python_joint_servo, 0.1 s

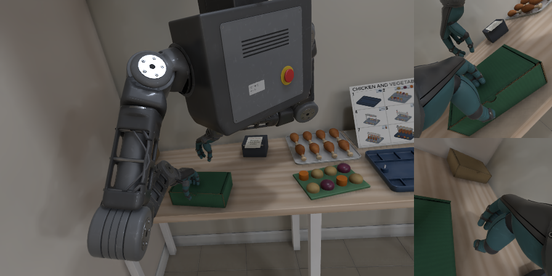R joints 12 28 -66 120 -16 -80 66, 359 -19 120, 8 1 -100, 99 10 8, 30, tips 15 24 124, 24 69 125, 7 70 126, -10 40 66. L joints -38 36 -18 127 43 -36 -39, 251 125 79, 12 -16 -98, -55 81 -19, 60, tips 15 -10 124, 21 -84 125, 4 -86 125, -13 -83 122. Torso joints 625. Base. Camera -523 441 680, 79 -44 -42, -55 -82 -18
right.servo_j([0.201, 0.480, -1.155, 2.086, -0.282, -1.395, 1.147])
right.gripper.move(0.030)
right.move_thumb(0.015, 0.024, 0.124)
right.move_index(0.024, 0.069, 0.125)
right.move_middle(0.007, 0.070, 0.126)
right.move_ring(-0.010, 0.040, 0.066)
left.servo_j([-0.663, 0.627, -0.306, 2.215, 0.750, -0.625, -0.675])
left.gripper.move(0.060)
left.move_thumb(0.015, -0.010, 0.124)
left.move_index(0.021, -0.084, 0.125)
left.move_middle(0.004, -0.086, 0.125)
left.move_ring(-0.013, -0.083, 0.122)
torso.move(0.625)
base.move(0.000, 0.000, 0.000)

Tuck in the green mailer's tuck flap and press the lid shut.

right.servo_j([0.202, 0.479, -1.155, 2.085, -0.282, -1.396, 1.146])
right.move_middle(0.006, 0.069, 0.125)
left.servo_j([-0.659, 0.635, -0.313, 2.198, 0.772, -0.605, -0.688])
left.gripper.move(0.059)
left.move_index(0.021, -0.083, 0.125)
left.move_middle(0.004, -0.082, 0.125)
